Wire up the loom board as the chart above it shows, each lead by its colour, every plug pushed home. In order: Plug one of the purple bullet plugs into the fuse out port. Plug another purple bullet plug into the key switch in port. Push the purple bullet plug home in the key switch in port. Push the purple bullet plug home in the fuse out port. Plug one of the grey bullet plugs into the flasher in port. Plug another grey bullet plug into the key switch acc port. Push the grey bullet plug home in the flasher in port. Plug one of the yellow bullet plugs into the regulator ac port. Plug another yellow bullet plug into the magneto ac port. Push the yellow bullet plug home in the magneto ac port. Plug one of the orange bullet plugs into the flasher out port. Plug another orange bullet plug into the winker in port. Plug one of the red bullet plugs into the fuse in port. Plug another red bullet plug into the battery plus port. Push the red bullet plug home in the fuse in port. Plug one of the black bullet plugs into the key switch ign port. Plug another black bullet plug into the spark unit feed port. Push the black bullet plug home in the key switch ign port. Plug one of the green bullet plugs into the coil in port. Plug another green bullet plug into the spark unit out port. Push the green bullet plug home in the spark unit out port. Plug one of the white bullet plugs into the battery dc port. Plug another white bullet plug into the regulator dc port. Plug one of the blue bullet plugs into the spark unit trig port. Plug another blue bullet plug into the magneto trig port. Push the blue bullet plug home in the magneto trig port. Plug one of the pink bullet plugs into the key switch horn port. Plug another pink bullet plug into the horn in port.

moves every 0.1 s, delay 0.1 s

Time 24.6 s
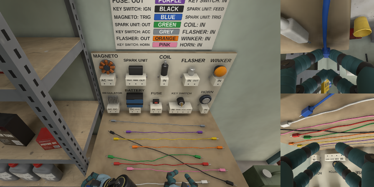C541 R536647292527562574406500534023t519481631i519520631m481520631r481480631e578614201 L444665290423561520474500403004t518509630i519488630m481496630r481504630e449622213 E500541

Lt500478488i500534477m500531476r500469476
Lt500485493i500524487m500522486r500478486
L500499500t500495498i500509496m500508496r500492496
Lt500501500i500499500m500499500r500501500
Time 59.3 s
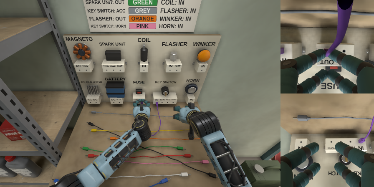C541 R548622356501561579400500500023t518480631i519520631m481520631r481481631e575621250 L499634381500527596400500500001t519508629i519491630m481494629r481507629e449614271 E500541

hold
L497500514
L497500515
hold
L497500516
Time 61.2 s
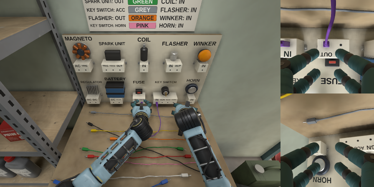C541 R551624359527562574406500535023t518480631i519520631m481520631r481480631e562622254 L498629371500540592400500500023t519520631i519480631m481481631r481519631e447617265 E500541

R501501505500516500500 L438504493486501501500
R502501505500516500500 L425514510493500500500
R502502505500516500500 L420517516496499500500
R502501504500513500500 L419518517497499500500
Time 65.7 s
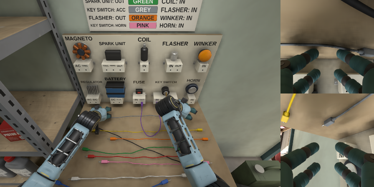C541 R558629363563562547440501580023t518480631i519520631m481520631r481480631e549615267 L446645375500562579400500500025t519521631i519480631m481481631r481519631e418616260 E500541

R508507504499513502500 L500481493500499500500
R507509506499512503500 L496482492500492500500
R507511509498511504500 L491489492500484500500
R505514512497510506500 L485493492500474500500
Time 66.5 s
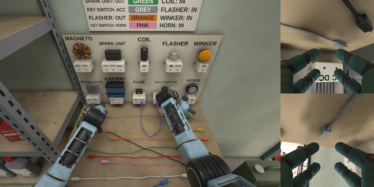C541 R562638370566570526463501593023t518480631i519520631m481520631r481480631e545604280 L437638369467562571409500458023t519520631i519480631m481481631r481519631e426618260 E500541

L486498497497460497500
R500500500500500501500 L490499501495461495500
L495500505494462494500
L498500505495468494500
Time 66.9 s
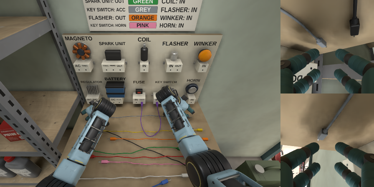C541 R562639371565572524465501594023t518480631i519520631m481520631r481480631e544601283 L431638369442567546439501421023t519520631i519480631m481481631r481519631e439615269 E500541

R501499498 L501499504496477495500
L500499501498487497500
hold
L500499499
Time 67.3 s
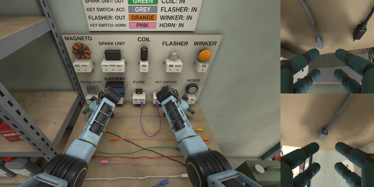C541 R562639370565572524465501594023t518480631i519520631m481520631r481480631e544602282 L431638369435572526462500408023t519520631i519480631m481481631r481519631e447605280 E500541

hold
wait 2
R500499499
R501501498501501497500 L499500501501504501500
R504506497503503493500 L497501504502511504500
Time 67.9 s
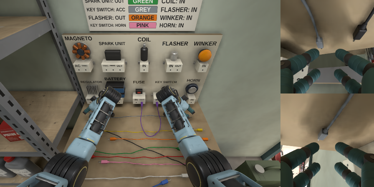C541 R562639371565572524465501594023t518480631i519520631m481520631r481480631e544601282 L431638370436572526462500407023t519520631i519480631m481481631r481519631e447604281 E500541

R505511496504504490500 L495504508504517506500
R505514497504504490500 L494507510505521508500
R504514497503503493500 L495511509505520508500
R502512497501502496500 L496513507504516506500
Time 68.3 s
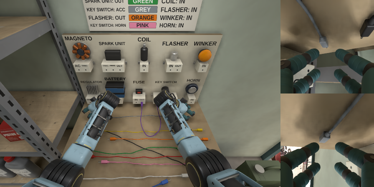C541 R563642370573564524469500595023t518480631i519520631m481520631r481480631e544601283 L430639373437567540447501415023t519520631i519480631m481481631r481519631e443608277 E500541

R501507498 L498513504503510504500
L500510501
L500507499500502500500
L500503499500501500500
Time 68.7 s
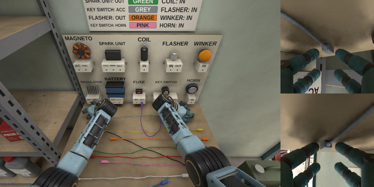C541 R564645370576561523470501595023t518480631i519520631m481520631r481480631e544600284 L429644375440561551435500424023t519520631i519480631m481481631r481519631e440611273 E500541

hold
hold
R500500498t500505500i500495500m500495500r500504500 L501500499t500495500i500505500m500504500r500495500
hold
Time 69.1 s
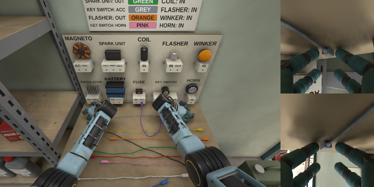C541 R564645370576561523470501595023t518480631i519520631m481520631r481481631e543600284 L429645375440561552435500424023t519520631i519480631m481481631r481519631e440612273 E500541

R499500498t500505500i500495500m500495500r500504500 Lt500495500i500505500m500504500r500495500
Rt500505500i500495500m500495500r500504500 L501500498t500495500i500506500m500504500r500495500
R500500498t500505500i500495500m500495500r500504500 Lt500495500i500506500m500504500r500495500
Rt500505500i500494500m500495500r500504500 Lt500495500i500506499m500504500r500495500
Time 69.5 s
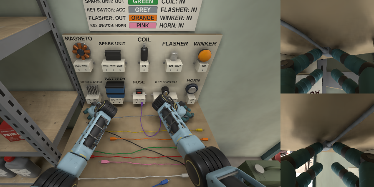C541 R564645370576561523470500595012t518487631i519516631m481514631r481485631e543600284 L429645375440561552435500424012t519513631i519485632m481486631r481513631e440612273 E500541

Rt500501500i500499499m500495500r500504500 L500500499t500500499i500502499m500504500r500495500
Ri500499499m500495500r500504500 Lt500501499m500504500r500495500
Rm500495500r500504500 Lm500504500r500495500
Rm500495500r500504500 Lm500504500r500496500
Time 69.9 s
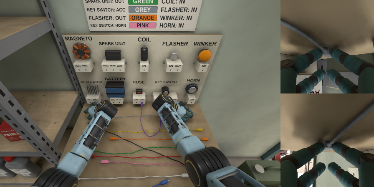C541 R564645370576561523470500595011t518488632i519516631m481508631r481490631e543600284 L429645375440561552435500424012t519513631i519485632m481490631r481508631e440612273 E500541

Rm500497500r500504500 Lm500504500
R500497498500499500500r500505500 L500497498t500494498i500511496m500509496r500490495
R499485494500497500500t500515493i500478490m500480488r500520489 L501486495500502500500t500480490i500532482m500529481r500470480
R497472488500493500500t500528483i500460473m500462469r500537471 L502474490500505500500t500470480i500544465m500541463r500458461
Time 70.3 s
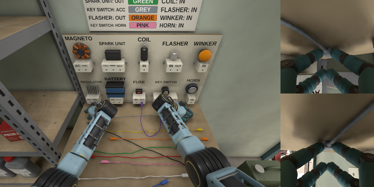C541 R563645370575561524470500595011t518488631i519515631m481506632r481493631e543600284 L429645375440562552435500424008t519512630i519488631m481493631r481505631e440612273 E500541

R494466475501485500500t500533477i500455462m500456457r500542459 L505468475500512500500t500474485i500537474m500536471r500464470
R491467462501478499500t500534474i500453457m500455452r500543454 L508468460500518500500t500478487i500534477m500533475r500467473
R485470452502471498500t500533475 L512471448500525500500t500474483i500540469m500538467r500462465
R479471449502466498500 L515472441500530500500t500471480i500543463m500541461r500459459
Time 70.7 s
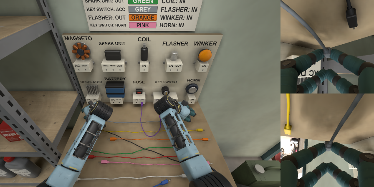C541 R561634361569561538452499588005t518492629i519513630m481504631r481495630e546612271 L431634366450562560424500436005t519511629i519489630m481494630r481503630e435617265 E500541

R468475456502463498500t501532476 L522475442500533501500t500468477i500545457m500544455r500457453
R453481471502462497500 L531478450500535501500
R438489488502463497500 L542484463500536500500
R428495504502464498500 L551489477500536500500
